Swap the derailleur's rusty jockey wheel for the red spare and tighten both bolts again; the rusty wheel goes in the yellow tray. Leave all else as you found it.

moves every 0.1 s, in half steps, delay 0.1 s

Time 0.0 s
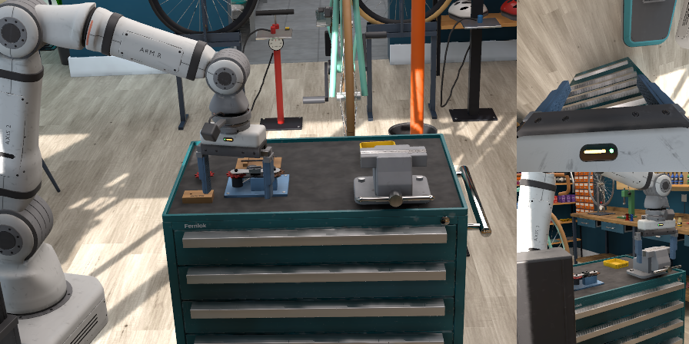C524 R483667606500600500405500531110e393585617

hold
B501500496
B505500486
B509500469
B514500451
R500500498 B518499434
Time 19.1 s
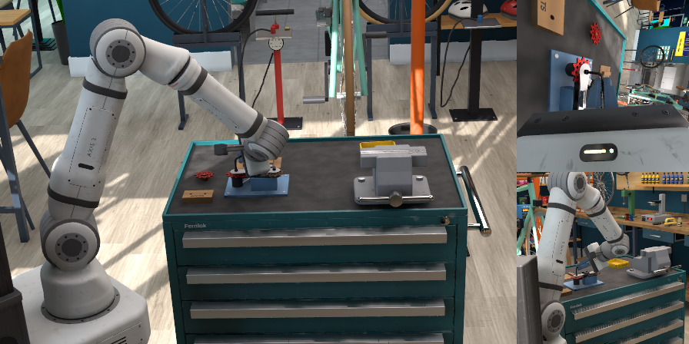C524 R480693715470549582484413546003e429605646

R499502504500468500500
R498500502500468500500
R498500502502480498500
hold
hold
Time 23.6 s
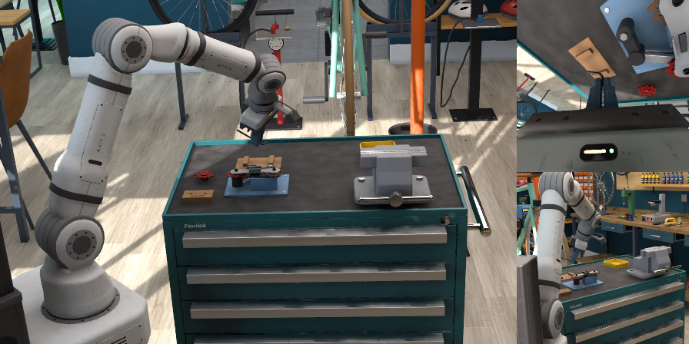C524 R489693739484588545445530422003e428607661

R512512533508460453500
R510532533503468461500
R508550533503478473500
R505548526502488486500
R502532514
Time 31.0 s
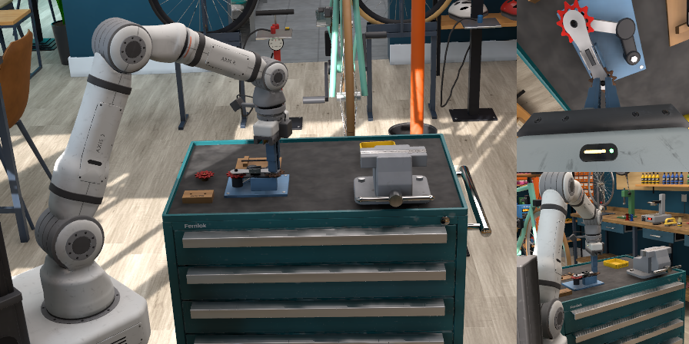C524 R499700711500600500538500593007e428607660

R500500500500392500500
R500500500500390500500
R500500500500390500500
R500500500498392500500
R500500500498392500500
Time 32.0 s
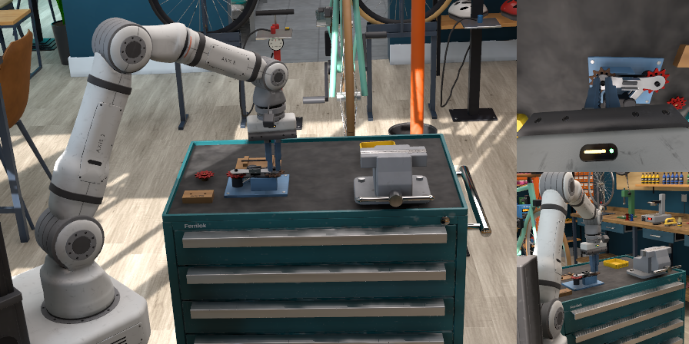C524 R499700711500600500401500487007e428607661

R500500500500392500500
R500500500500392500500
R500500500500390500500
R500500500500390500500
R500500500500392500500
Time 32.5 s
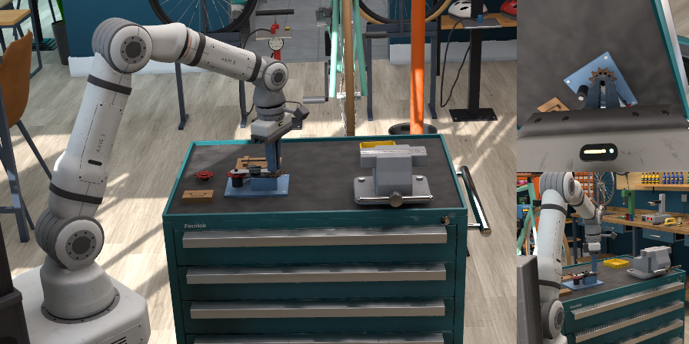C524 R499700711500600500448500415007e428607661

R500500500500392500500
R500500500500398500500
R500500500500436500500
R500500500500476500500
hold
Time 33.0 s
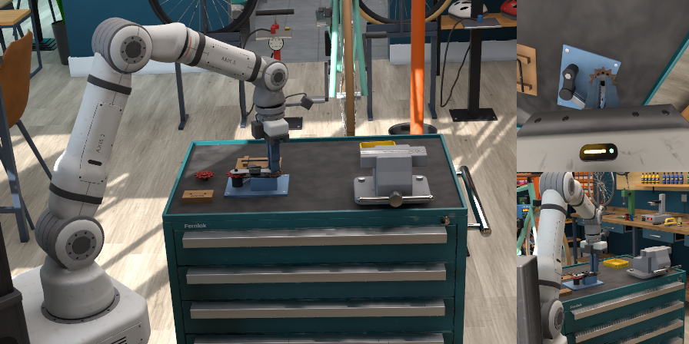C524 R499700711500600500532500405007e428607661

hold
R500500500500500500510
R500500500500500500506
hold
hold
R500498500500508500500
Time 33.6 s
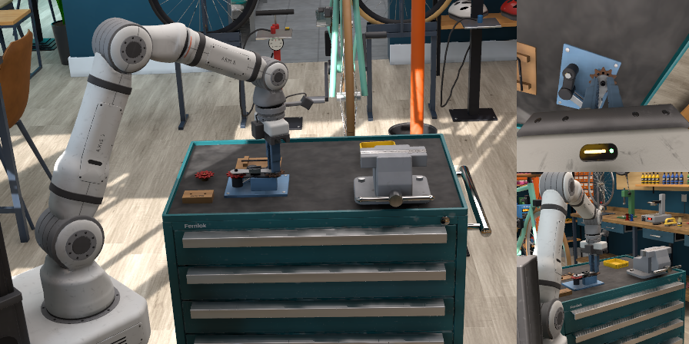C524 R499700711500600500533500406013e428607661

R500498500500544500500
R500500500500584500500
R500500500500606500500
R500500500500610500500
R500500500500610500500
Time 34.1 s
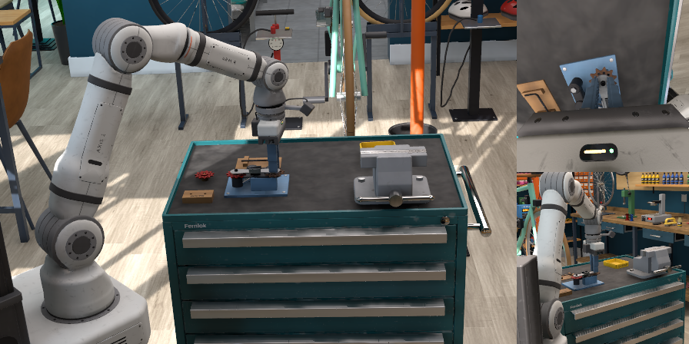C524 R499700711500600500473500404013e428607661

R500500500500610500500
R500500498500610500500
R500500498500612498500
R500498500500612498500
R500498500500610500500
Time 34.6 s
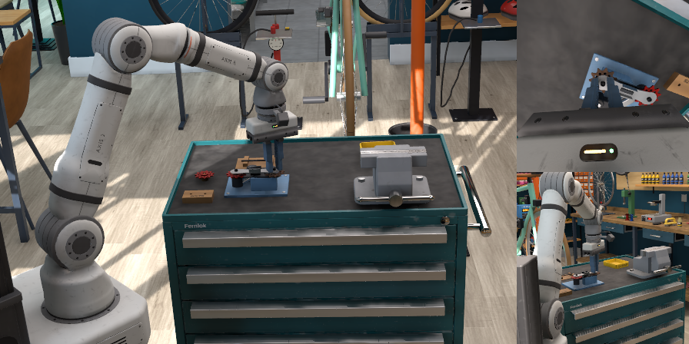C524 R499700710500600500404500472013e428607660

R500500500500610500500
R500500500500610500500
R498500500500610500500
R500500500500610500500
R500500500500610500500
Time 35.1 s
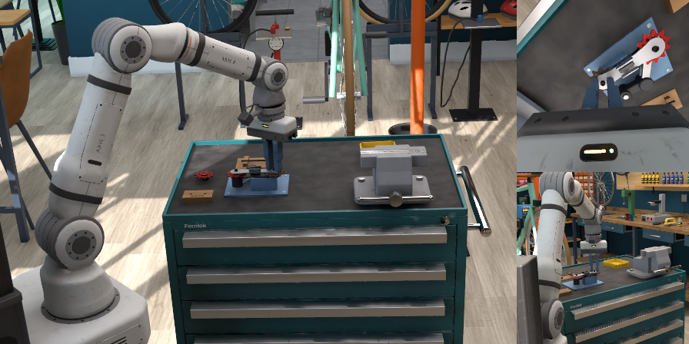C524 R499700711500600500425500566013e428607661

R500500500500610500500
R500500500500610500500
R500500500502610500500
R500500500502610500500
R500498498500610500500
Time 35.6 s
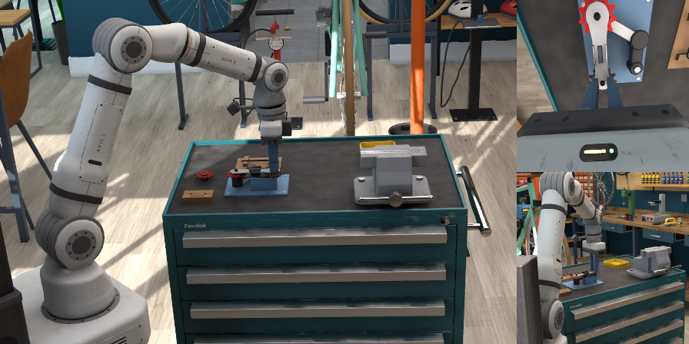C524 R499700711500600500515500599013e428607661

R500498500500610500500
R500500500500612500500
R498500500500612500500
R500500500500610500500
R500500500500610500500
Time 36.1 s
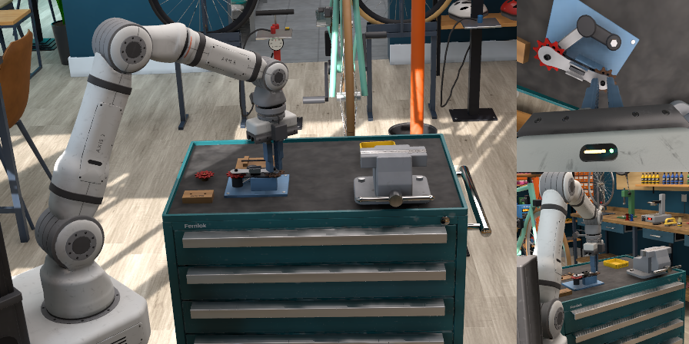C524 R499700711500600500588500548013e428607661

R500500500500602500500
R500500500500566500500
hold
hold
hold
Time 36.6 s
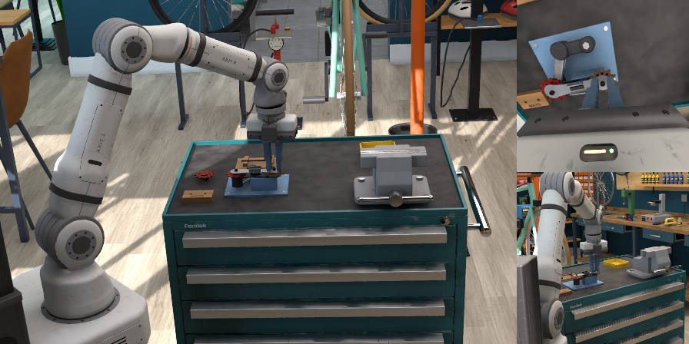C524 R499700711500600500598500481013e429607661

R500498500500500500487
hold
R498500498
R500500498
R500500498500476500500
R500500498500434500500
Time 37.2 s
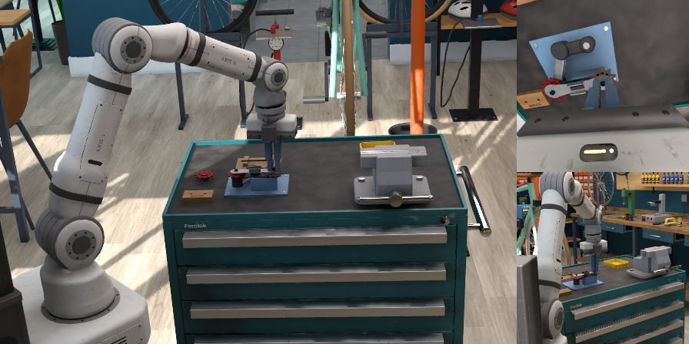C524 R499700711500600500599500483007e428607660

R500500498500402500500
R500500498500390500500
R500500498500390500500
R500500498500390500500
R500500498498390500500
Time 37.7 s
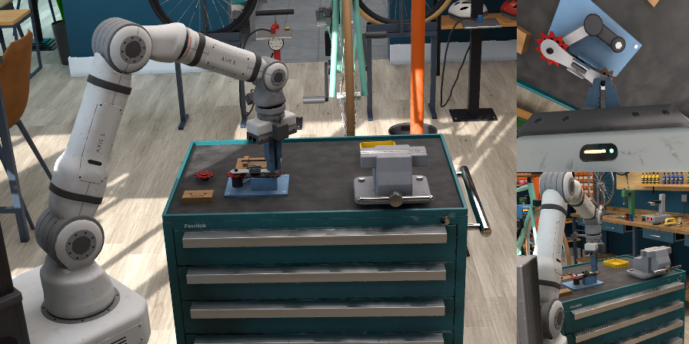C524 R499700711500600501575500566007e428607660

R500500498498390500500
R500500500500390500500
R500500500500390500500
R500500500500390500500
R500500500500388500500
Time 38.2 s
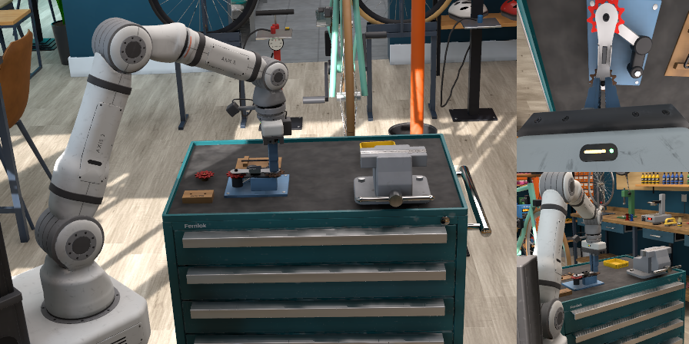C524 R499700711500600500484500599007e428607660

R500500500500388500500
R500500500500390500500
R500500500500390500500
R500500500500390500500
R500500500500390500500
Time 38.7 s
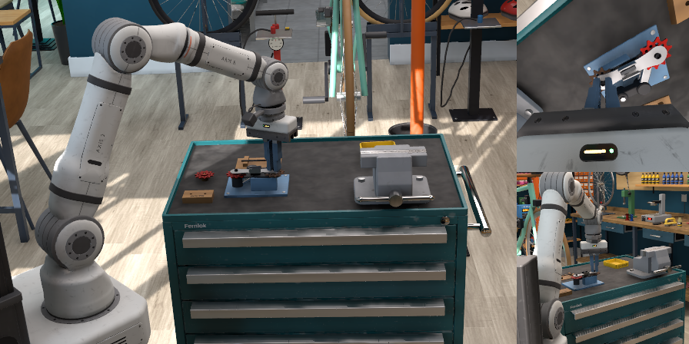C524 R499700710500600500408500539007e428607660

R500500500500390500500
R500500500500390500500
R500500500500390500500
R500500500500390500500
R500500500500390500500
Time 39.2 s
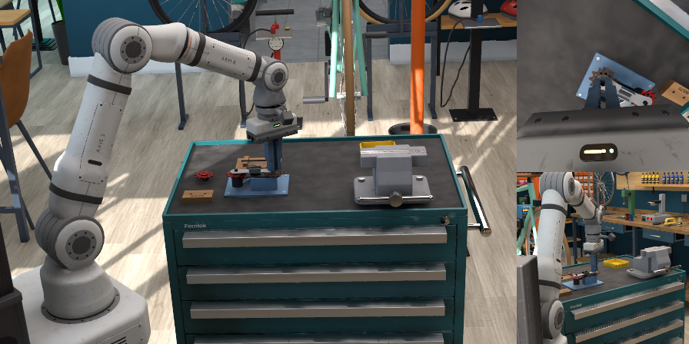C524 R499700710500600500418500443007e428607660

R498500500500390500500
R498500500500388500500
R498500500500388500500
R498500500500390500500
R498500500500414500500
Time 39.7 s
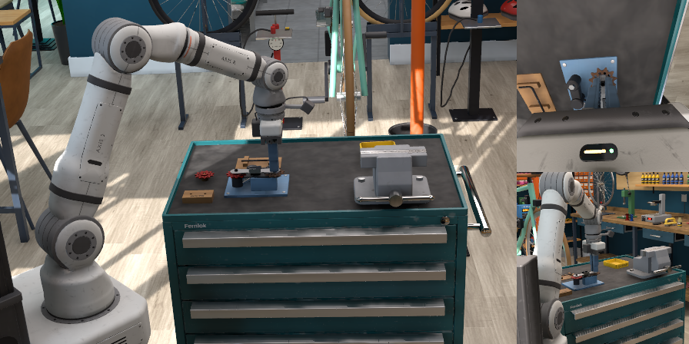C524 R499700711500600500495500400007e428607660

R498500500500456502500
hold
hold
hold
R498500500500502500510
R498500500500502500506
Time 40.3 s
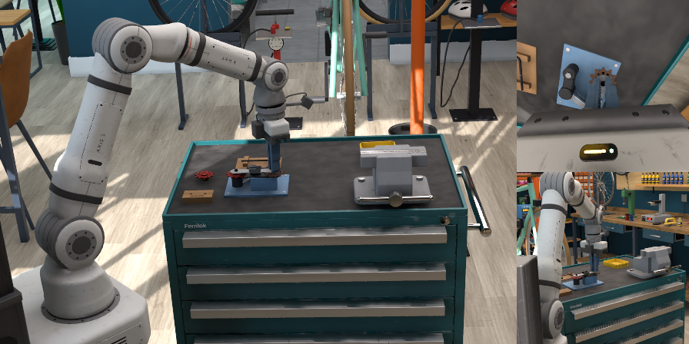C524 R499700711500600500533500406007e428607660

R500500500500500500500
hold
hold
hold
R500500498500524500500
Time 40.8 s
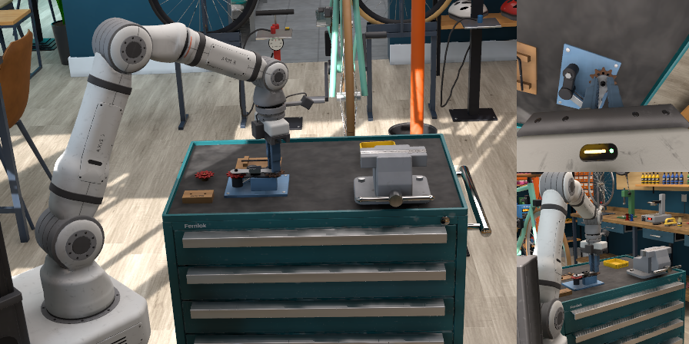C524 R499700711500600500533500406013e428607661

R500500498500568500500
R500498500500598500500
R498498500500608500500
R498500500500610500500
R500500500500612500500
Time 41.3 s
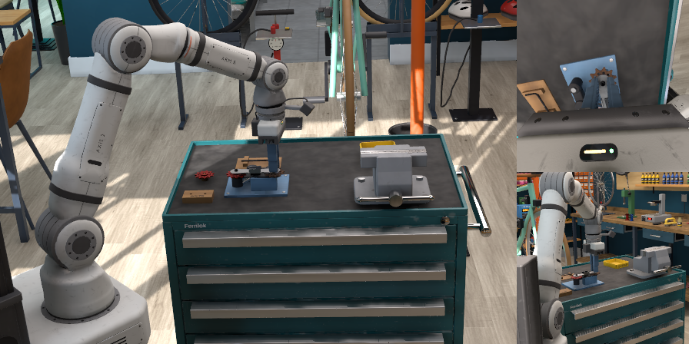C524 R499700711500600500483500402013e428607660

R500500500500610500500
R500500500500610500500
R500500500500610500500
R500500500500610500500
R500500500500610500500
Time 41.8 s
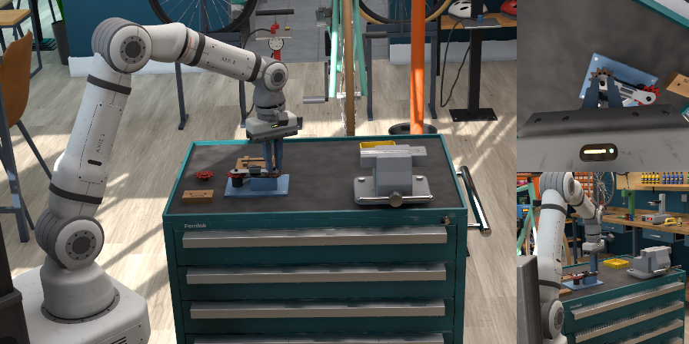C524 R499700711500600500404500472013e428607660

R500498500500610500500
R500498500500610500500
R500500500500610500500
R500500500500612500500
R500500500500612500500
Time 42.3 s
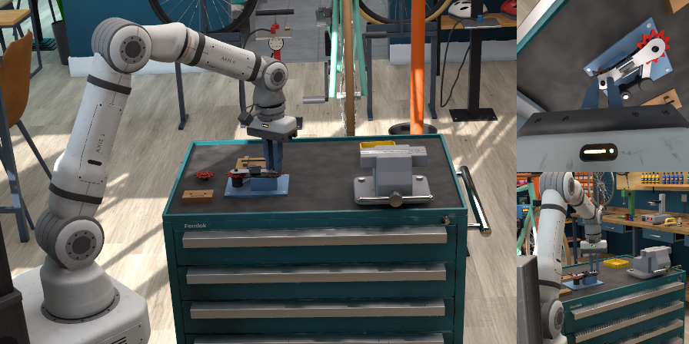C524 R499700711500600500418500558013e428607660

R500500500500610500500
R500500500500610500500
R500500500500610500500
R500500498500610500500
R500500498500610500500
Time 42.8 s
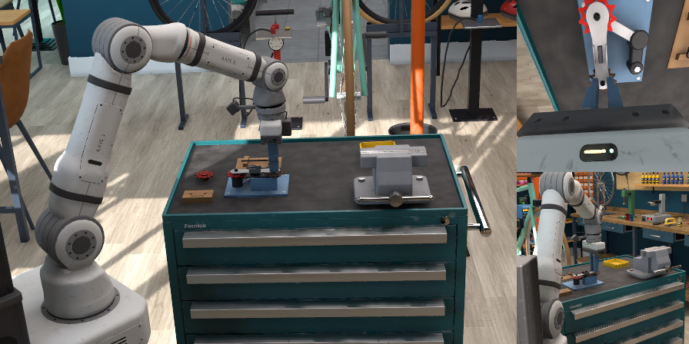C524 R499700711500600500516500599013e428607661

R500498500500610500500
R500498500500610500500
R498500500500610500500
R498500500500610498500
R500500500500610498500
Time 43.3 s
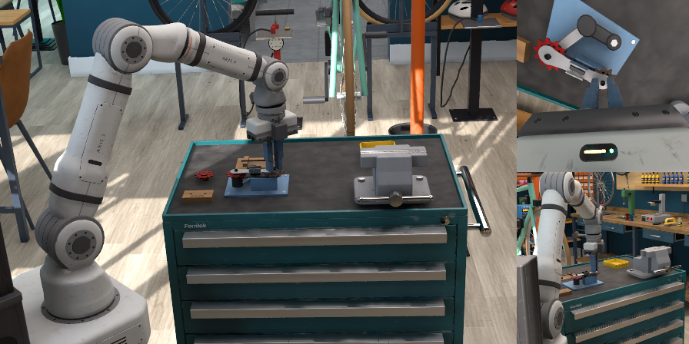C524 R499700710500600500592501540013e428607661

R500500500502586500500
R500500500502544500500
hold
hold
hold
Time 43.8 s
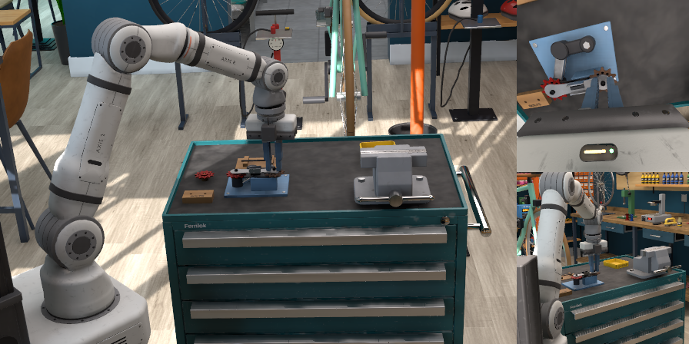C524 R499700711500600500598500481013e428607660

R500500500500500500487
hold
hold
hold
R500500500500476500500
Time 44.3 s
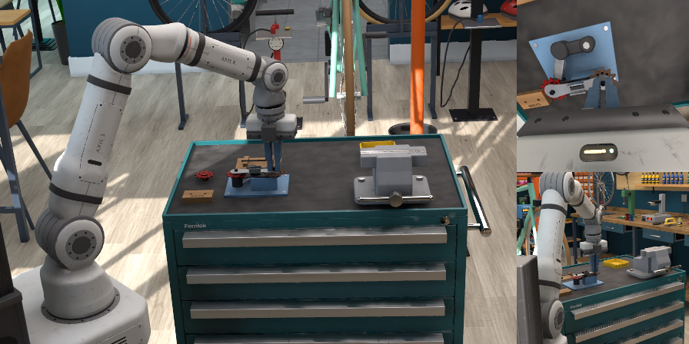C524 R499700711500600500598500481007e428607660

R500500500500434500500
R500500500500402500500
R500500500500390500500
R500500500500390500500
R500500500500390500500
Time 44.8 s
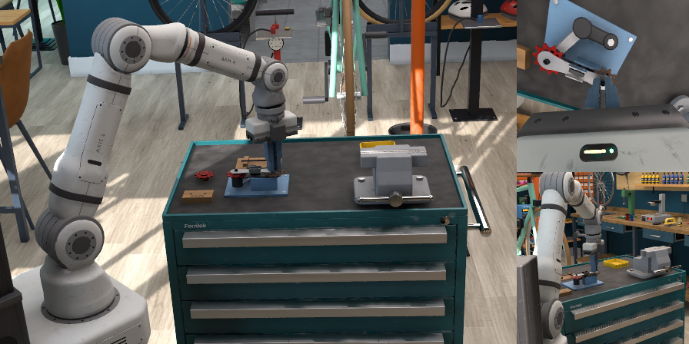C524 R499700711500600500586500550007e428607660

R500500500498390500500
R500500500498390500500
R500500500500390500500
R500500500500390500500
R500500500500390500500
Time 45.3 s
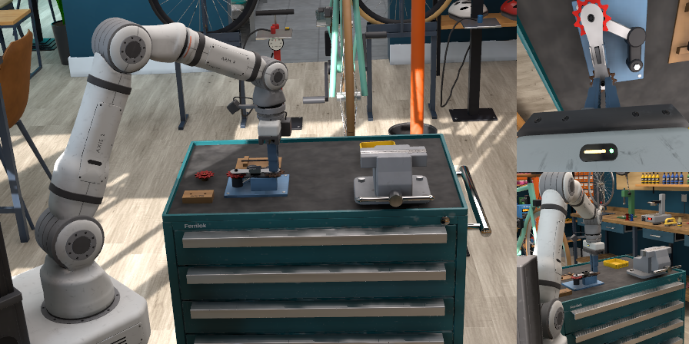C524 R499700711500600500504500600007e428607660

R500500500500390500500
R500500500500390500500
R500500500500388500500
R500500500500388500500
R500500500500390500500
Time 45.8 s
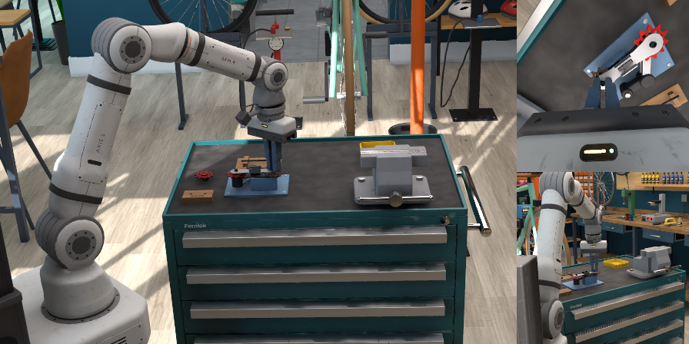C524 R499700711500600500424500565007e428607660

R500500500500390500500
R500500500498390500500
R500500500498390500500
R500500500500390500500
R500500500500390500500
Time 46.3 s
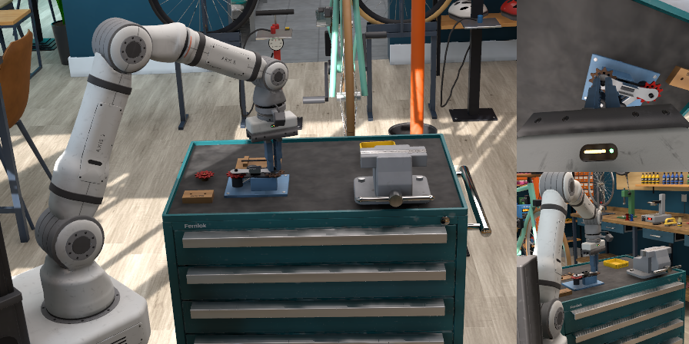C524 R499700711500600500408500461007e428607661

R500500500500390500500
R500500500500390500500
R500500500500390500500
R500500500500390500500
R500500500500390500500
